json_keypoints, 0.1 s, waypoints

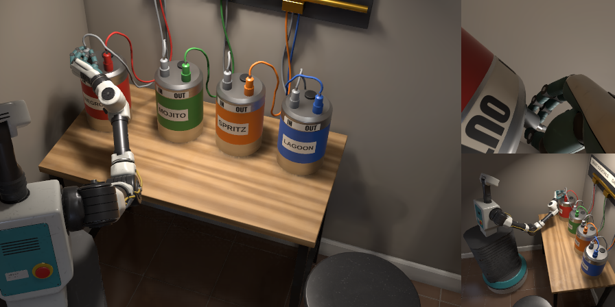R 780 -216 1026, 94 -24 23, 23 97 9, 16, tips 17 33 123, 26 66 126, 8 61 126, -10 43 56, -22 42 51. Base. Camera -1011 -217 2242, 69 -20 -69, -25 -97 3
{"arm": {"points": [667.2, -186.6, 997.8, 776.3, -233.1, 1023.9, 784.3, -198.2, 1027.3], "thumb": [16.7, 32.9, 123.2], "index": [26.5, 66.5, 126.0], "middle": [7.8, 61.2, 126.3], "ring": [-10.2, 42.8, 56.1], "little": [-21.9, 41.9, 51.0]}, "base": [0.0, 0.0, 0.000]}

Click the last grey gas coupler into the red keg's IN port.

{"arm": {"points": [663.5, -185.0, 996.0, 770.3, -240.3, 1021.0, 782.5, -189.0, 1026.2], "thumb": [14.0, 22.8, 123.4], "index": [26.7, 76.5, 125.1], "middle": [7.8, 74.2, 125.4], "ring": [-10.2, 41.8, 58.1], "little": [-21.2, 40.9, 52.0]}, "base": [0.0, 0.1, 0.001]}
